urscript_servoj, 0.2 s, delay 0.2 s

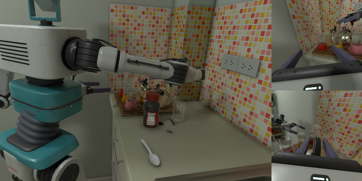R joints 74 52 -83 48 -15 86 -100, 571 -261 187, 11 97 -20, 99 -11 0, 54. L joints -6 26 -50 131 133 42 56, 436 26 98, 92 -36 -12, -37 -93 -1, 128. Torso joints 386. Base. Camera -403 -654 437, 84 45 -32, 48 -87 5
servoj([1.2964, 0.9015, -1.4507, 0.8380, -0.2561, 1.4954, -1.7482]) # right
rq_move(148) # right
servoj([-0.1006, 0.4539, -0.8659, 2.2808, 2.3276, 0.7400, 0.9726]) # left
rq_move(0) # left
set_torso([0.386])
set_base([0.000, 0.000, 0.0000])

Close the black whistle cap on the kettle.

servoj([1.3119, 0.9105, -1.4517, 0.8545, -0.2651, 1.4900, -1.7270]) # right
servoj([-0.1008, 0.4541, -0.8659, 2.2816, 2.3279, 0.7405, 0.9723]) # left
